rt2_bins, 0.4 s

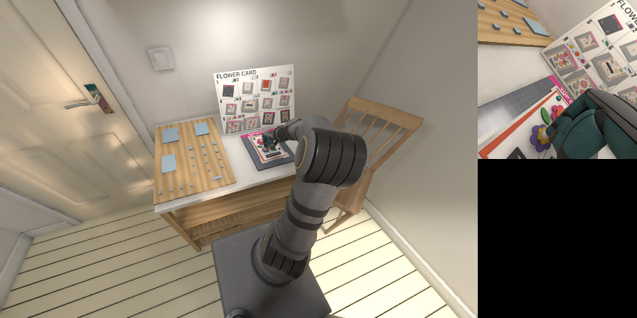R 479 -151 39, 6 1 -100, 98 19 6, 0, tips 18 37 68, 15 40 105, 5 37 62. Base. Head -18 50. Camera 12 135 578, 61 -20 -77, -31 -95 0

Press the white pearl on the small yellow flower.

0 128 128 127 128 128 128 255 128 128 128 128 128 128 128 128 128 128 128 128 128 128
